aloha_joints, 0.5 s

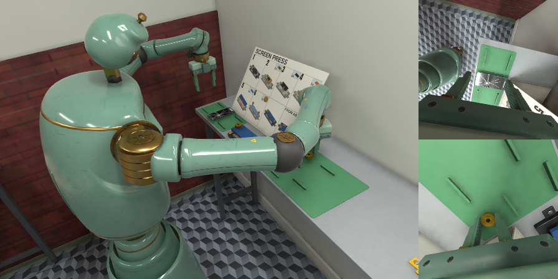R joints 93 28 -84 67 -132 108 120, 622 -206 30, 0 1 -100, -90 44 1, 28. L joints 105 61 -84 103 136 -122 -5, 499 326 137, 0 0 -100, 100 -1 0, 71. Torso joints 249. Base. Camera 54 -760 646, 30 77 -57, 89 -44 -13
[1.832, 1.058, -1.460, 1.806, 2.368, -2.132, -0.095, 0.64, 1.622, 0.497, -1.458, 1.175, -2.299, 1.877, 2.101, 0.26, 0.249, 0.000, 0.000, 0.000]

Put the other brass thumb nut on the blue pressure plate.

[1.831, 1.058, -1.460, 1.805, 2.368, -2.132, -0.095, 0.64, 1.763, 0.595, -1.517, 1.457, -2.217, 1.962, 1.729, 0.17, 0.249, 0.000, 0.000, 0.000]
